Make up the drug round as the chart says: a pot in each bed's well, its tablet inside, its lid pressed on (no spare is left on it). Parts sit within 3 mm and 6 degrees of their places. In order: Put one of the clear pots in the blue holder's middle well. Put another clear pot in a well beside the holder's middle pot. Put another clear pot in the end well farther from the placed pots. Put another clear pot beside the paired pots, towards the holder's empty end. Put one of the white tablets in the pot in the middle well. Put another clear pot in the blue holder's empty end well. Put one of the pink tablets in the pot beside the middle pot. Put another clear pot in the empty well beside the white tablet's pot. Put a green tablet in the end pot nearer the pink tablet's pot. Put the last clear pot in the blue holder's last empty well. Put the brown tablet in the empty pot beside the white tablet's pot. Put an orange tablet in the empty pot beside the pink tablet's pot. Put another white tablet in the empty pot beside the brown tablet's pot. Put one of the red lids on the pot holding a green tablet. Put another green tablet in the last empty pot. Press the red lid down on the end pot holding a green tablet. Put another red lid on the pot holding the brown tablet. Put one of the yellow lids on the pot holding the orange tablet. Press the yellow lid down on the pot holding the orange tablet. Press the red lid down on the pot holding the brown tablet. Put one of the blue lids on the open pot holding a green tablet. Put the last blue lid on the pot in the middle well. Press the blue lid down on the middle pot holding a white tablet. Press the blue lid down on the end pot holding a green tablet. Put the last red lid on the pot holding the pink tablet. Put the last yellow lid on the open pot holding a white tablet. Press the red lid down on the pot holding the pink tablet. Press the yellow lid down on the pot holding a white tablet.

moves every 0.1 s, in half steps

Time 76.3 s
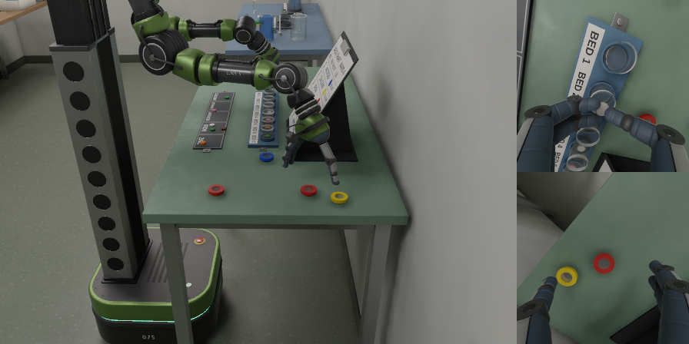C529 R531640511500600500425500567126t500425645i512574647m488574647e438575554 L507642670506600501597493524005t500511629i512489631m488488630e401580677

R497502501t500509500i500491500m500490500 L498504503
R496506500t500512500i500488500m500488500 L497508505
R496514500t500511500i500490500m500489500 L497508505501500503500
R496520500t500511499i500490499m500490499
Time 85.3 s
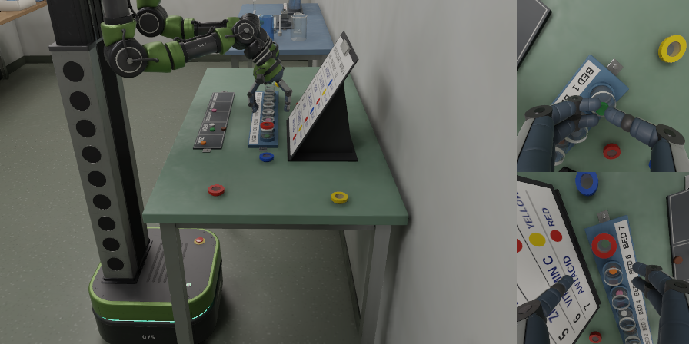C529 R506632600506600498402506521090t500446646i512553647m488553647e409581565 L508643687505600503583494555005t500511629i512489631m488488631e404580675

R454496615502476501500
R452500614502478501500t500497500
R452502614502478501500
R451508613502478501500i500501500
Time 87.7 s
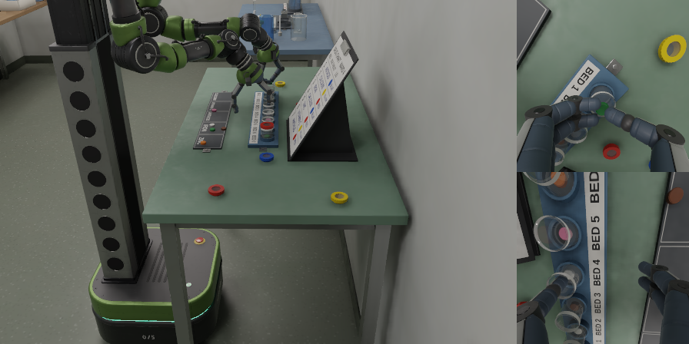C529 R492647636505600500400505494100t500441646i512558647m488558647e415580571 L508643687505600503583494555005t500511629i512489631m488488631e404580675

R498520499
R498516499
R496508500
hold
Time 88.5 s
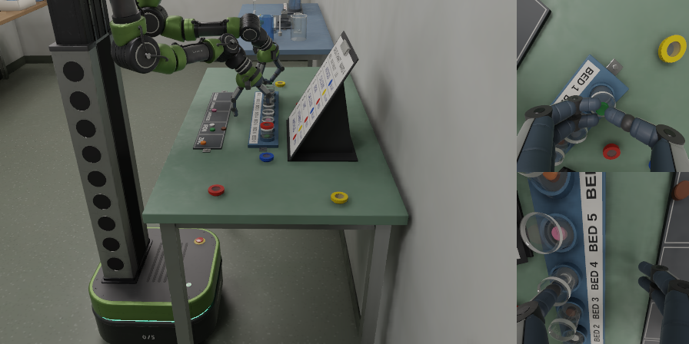C529 R492650636506600500400506494100t500441646i512558647m488558647e415580571 L508643687505600503583494555005t500511629i512489631m488488631e404580675

R496492500
R496482500
R498466499
R500456500
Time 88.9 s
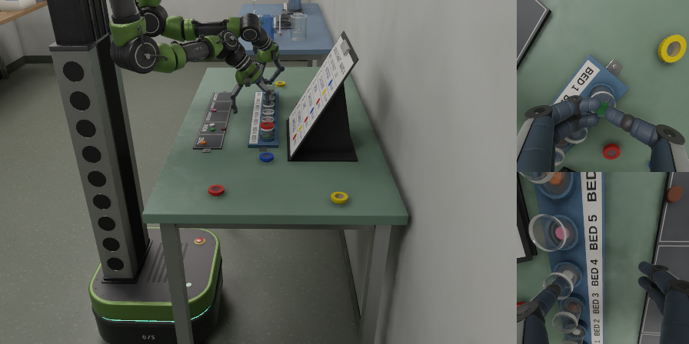C529 R491646636506600500400506494100t500441646i512558647m488558647e415580570 L508643687505600503583494555005t500511629i512489631m488488631e404580675

R499452497
R498454499
R498466499
R498478499
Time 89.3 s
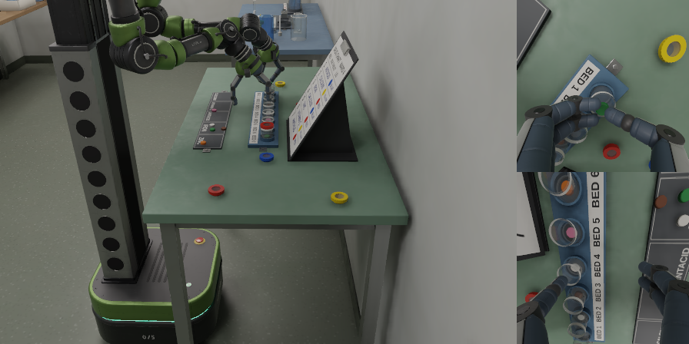C529 R491639636506600500400506494100t500441646i512558647m488558647e414580570 L508643687505600503583494555005t500511629i512489631m488488631e404580675

hold
R498496499
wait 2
L496502500
L496506500
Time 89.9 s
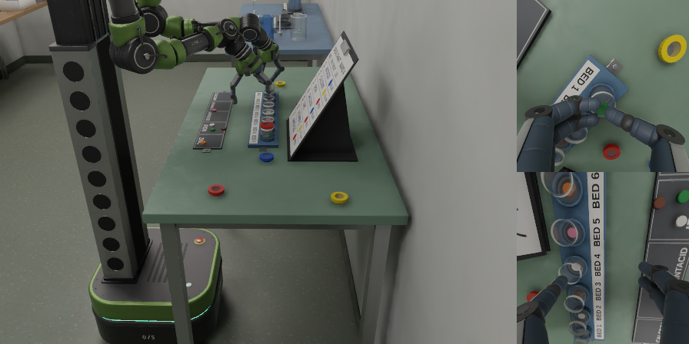C529 R491638636506600500400506494100t500441646i512558647m488558647e414580570 L508643687505600503583494555005t500511629i512489631m488488631e404580675

hold
hold
L498500499
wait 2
R504490472500514500500t500503500i500496500m500496500 L498500499t500497499m500502500
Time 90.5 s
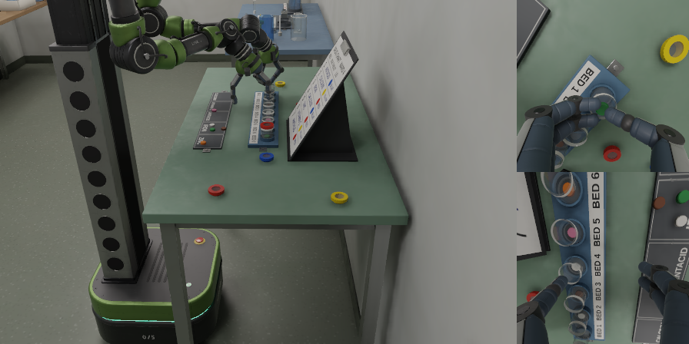C529 R491638636506600500400506494100t500441646i512558647m488558647e414580570 L508644687505600503583494555005t500511629i512489631m488488631e404580675

R510480444500526500500t500511500i500489500m500488500 Lt500499500i500501500m500501500
R516480420499538502500t500511500i500488500 L498500499t500501500i500499500m500499500
R517484411501540503500t500511500i500488500m500488500 L502496497t500502500i500497500m500497500
R519492405501542503500t500511500i500488500m500488500 L513478487500506500500t500504500i500496500m500496500
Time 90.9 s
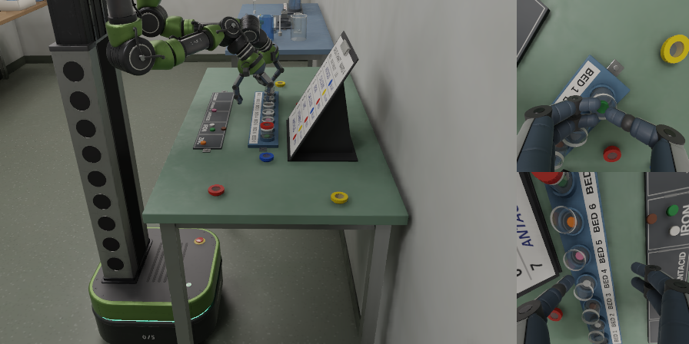C529 R494635624505600500401505514078t500452646i512546647m488546647e412580567 L508644687505600503583494555007t500512629i512488631m488487631e404580675

R519496400500542500500t500511500i500488500m500488500 L526462474499514502500t500506500i500495500m500496500
R523496398498542499500t500511500i500489500m500489500 L548460455499524502500
R523498394498542499500t500504500i500497500m500497500 L565472440500528504500
R525498388499542502500t500517497i500487498m500487498 L580484428500532504500
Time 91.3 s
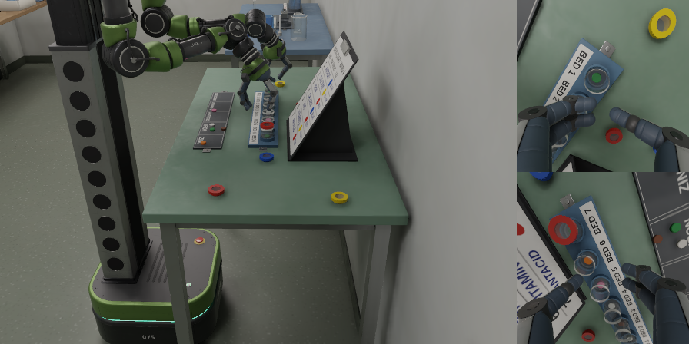C529 R498635606504600499408504539054t500464646i512534647m488534647e409580564 L515638680504600502589496545016t500517629i512484631m488484631e411580675

R527500384499542502500t500503499i500497499m500498499 L582492425498532503500t500501500m500499500
R529500378499540502500t500516496i500487498m500487498 L581496426498532503500
R530500376500538500500t500496501i500503501m500503501 L577500428498530503500
R531498375500534500500 L566504438498526503500
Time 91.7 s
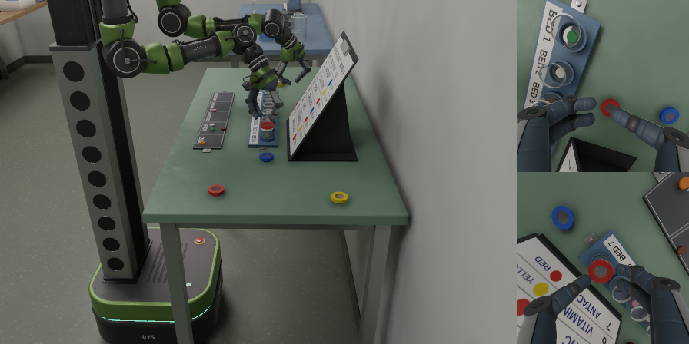C529 R504635585502600499420503560033t500475644i512525646m488526645e408580564 L530638667501600501596499527018t500518629i512483631m488483631e427580673

R533498376500530500500 L550508452499520502500
R534498377497524501500 L528512471497512501500
R536498378497520501500 L512512489
R538498379498514499500 L501508498
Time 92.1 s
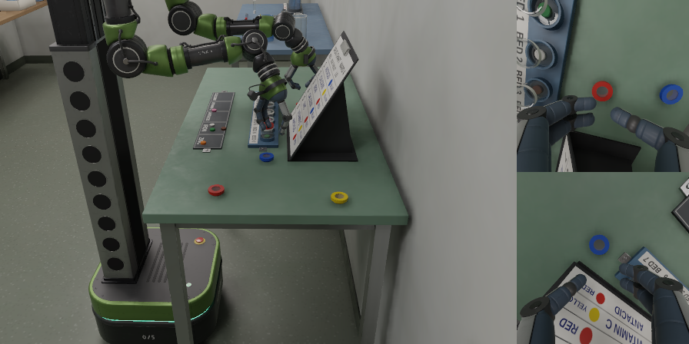C529 R510635563501600499431502573046t500468645i512531647m488531647e411580565 L537640660500600500598500518018t500518629i512483631m488483631e435578672

R538500379500510500500
R542498380500506500500
R545498379
R548498381500498500500
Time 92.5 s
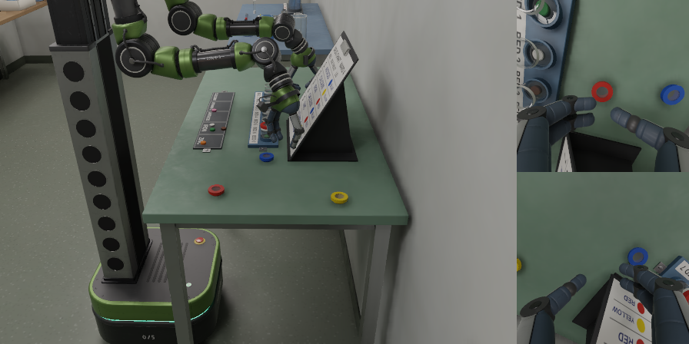C529 R518635541501600499435501576046t500468645i512531647m488531647e420580564 L537640660500600500598500518018t500518629i512483631m488483631e435578672

R550500382500494500500
R555500386498488499500
R558500388498486499500
R567502393500482500500
